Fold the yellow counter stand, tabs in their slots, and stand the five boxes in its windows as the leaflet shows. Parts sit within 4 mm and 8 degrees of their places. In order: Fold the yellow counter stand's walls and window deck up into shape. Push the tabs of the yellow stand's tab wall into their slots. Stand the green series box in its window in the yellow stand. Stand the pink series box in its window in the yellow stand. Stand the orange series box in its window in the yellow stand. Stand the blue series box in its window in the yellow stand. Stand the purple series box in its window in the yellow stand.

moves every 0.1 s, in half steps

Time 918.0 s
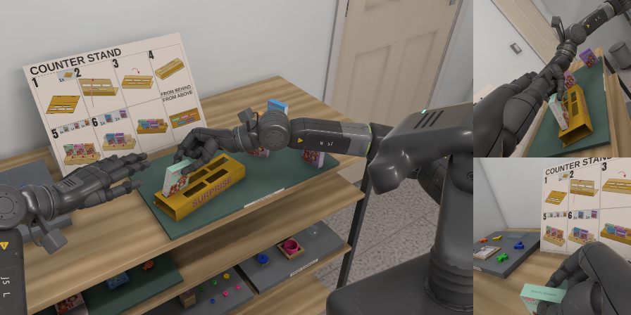C538 R468649430434558453433482572006t516532624i516560625m507545563r490543556l478542551e595635426 L443640389530587538445549432030t555396575i527357597m504347602r483358601l461379588e436647293

R493504502499500489500
R493504502498500487500
R492504500498500487500 Lr500501500
R494504500498500487500 Lr500497496
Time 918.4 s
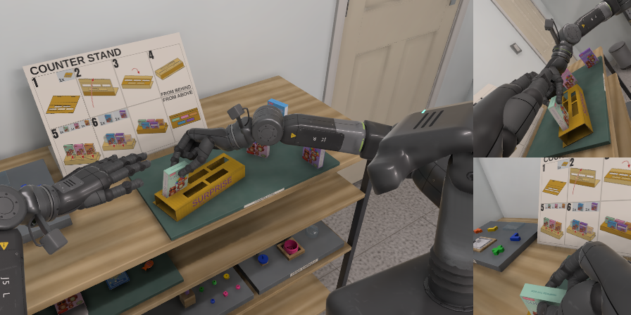C538 R467650431439563452432489572006t516532624i516560625m507545563r490543556l478542551e591633425 L443640389530587538445549432030t555396575i527357597m504347602r483360603l461379588e436647293

R493504499498500487500
R494506500498500487500 Lr499495494
R496506499499500489500
R496506499499500489500
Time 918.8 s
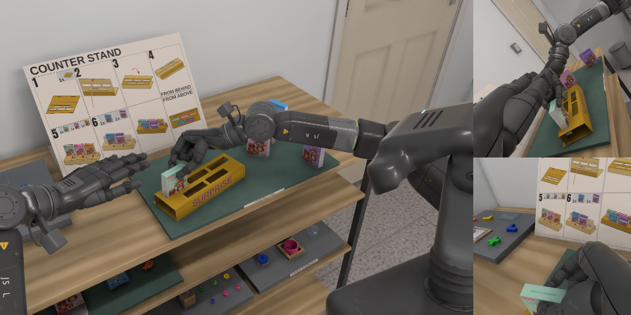C538 R465652431445567451431496572006t516532624i516560625m507545563r490543556l478542551e587632423 L443640389530587538445549432030t555396575i527357597m504347602r483358601l461379588e436647293

R496506499498500490500
R497508497498500493500 Lr500501500
R501510499 Lr500497496l500501500
R503510500 Lr500497496
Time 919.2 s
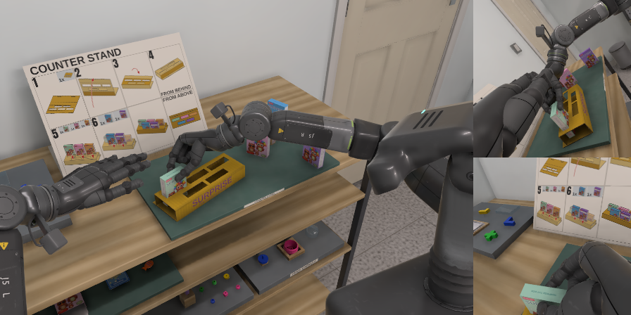C538 R464654431448569450431500572006t516532624i516560625m507545563r490543556l478542551e584631422 L443640389530587538445549432030t555396575i527357597m504347602r483359603l461380589e436647293

R503510500 Ll499498497
Ll499496495
hold
R503498497
hold
